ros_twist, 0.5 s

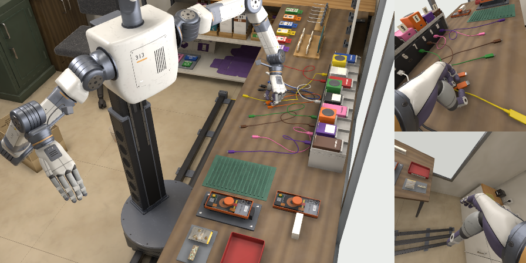R 360 -479 372, 0 0 -100, 100 0 0, 96, tips 15 -12 123, 21 106 124, 4 106 125, -13 107 122, -28 104 102. L 232 561 2, -13 -32 -94, -93 38 0, 12, tips 17 -28 106, 17 -66 108, 6 -44 74, -10 -40 66, -21 -39 60. Base. Camera 1218 -695 1237, -58 47 -66, 67 74 -6

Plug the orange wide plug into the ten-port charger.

right_twist: {linear: {x: 0.000, y: 0.000, z: 0.000}, angular: {x: 0.00, y: 0.00, z: 0.00}}
right_gripper: {position: 0.096}
right_thumb: {thumb_x: 0.000, thumb_y: 0.000, thumb_z: 0.000}
right_index: {index_x: 0.000, index_y: 0.000, index_z: 0.000}
right_middle: {middle_x: 0.000, middle_y: 0.000, middle_z: 0.000}
right_ring: {ring_x: 0.000, ring_y: 0.000, ring_z: 0.000}
right_little: {little_x: 0.000, little_y: 0.000, little_z: 0.000}
left_twist: {linear: {x: 0.000, y: 0.000, z: 0.000}, angular: {x: 0.00, y: 0.00, z: 0.00}}
left_gripper: {position: 0.003}
left_thumb: {thumb_x: 0.003, thumb_y: -0.010, thumb_z: 0.000}
left_index: {index_x: 0.002, index_y: 0.018, index_z: 0.000}
left_middle: {middle_x: 0.000, middle_y: 0.000, middle_z: 0.000}
left_ring: {ring_x: 0.000, ring_y: 0.000, ring_z: 0.000}
left_little: {little_x: 0.000, little_y: 0.000, little_z: 0.000}
cmd_vel: {linear: {x: 0.000, y: 0.000}, angular: {z: 0.000}}
